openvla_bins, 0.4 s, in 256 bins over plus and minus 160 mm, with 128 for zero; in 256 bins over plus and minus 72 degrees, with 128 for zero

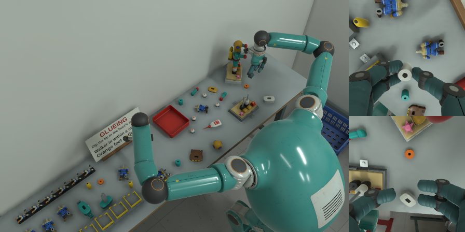R 416 -220 1829, 4 61 79, 65 -62 44, 29, tips 0 -24 130, 12 22 131, -12 22 131. L -128 162 1580, 3 60 80, 0 -80 60, 12, tips 0 15 145, 12 -14 146, -12 -15 146. Base. Camera 1475, -3 -60 -80

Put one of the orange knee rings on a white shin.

117 125 148 130 166 177 58 128 128 128 128 128 128 128 128 128 197 85 149 127 121 117 0 128 128 128 128 128 128 128 128 128 128 128 128
